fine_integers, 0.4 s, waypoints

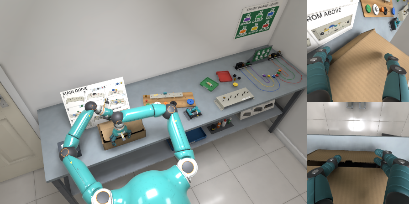R 453 32 105, 2 0 -100, -8 100 0, 80, tips 0 -50 145, 12 48 147, -12 47 146. L 622 -5 109, -3 -67 -75, -53 -62 58, 126, tips 0 75 145, 12 -73 146, -12 -73 147. Base. Camera -315 150 1345, 60 -26 -76, -39 -92 1
45253,3196,10481,-1286,31209,21,8024,0,-4963,14542,1152,4793,14666,-1152,4748,14641,62160,-528,10946,23259,-6832,2216,12610,0,7523,14519,1151,-7346,14645,-1152,-7310,14712,0,0,0

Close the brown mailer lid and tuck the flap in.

47962,3085,11089,-1301,31437,41,7978,0,-4861,14543,1151,4820,14697,-1152,4793,14576,61965,-672,10976,23290,-6712,2165,12610,0,7516,14521,1152,-7383,14631,-1152,-6686,14937,3,-19,-1
